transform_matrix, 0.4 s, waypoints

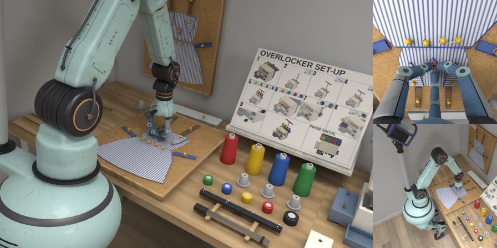R 371 -15 22, -1 0 -100, 52 85 0, 12, tips 0 -14 147, 12 7 146, -12 7 146. Base. Camera -525 -574 668, 78 40 -49, 50 -86 9
matrix: -0.855 0.519 -0.011 0.371 0.519 0.855 0.002 -0.015 0.010 -0.004 -1.000 0.022; gripper: 0.012; thumb: 0.000 -0.014 0.147; index: 0.012 0.007 0.146; middle: -0.012 0.007 0.146
base: 0.000 0.000 0.000

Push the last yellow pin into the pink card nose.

matrix: -0.855 0.519 -0.011 0.378 0.519 0.855 0.002 -0.015 0.010 -0.004 -1.000 0.045; gripper: 0.019; thumb: 0.000 -0.017 0.146; index: 0.015 0.009 0.147; middle: -0.015 0.009 0.146
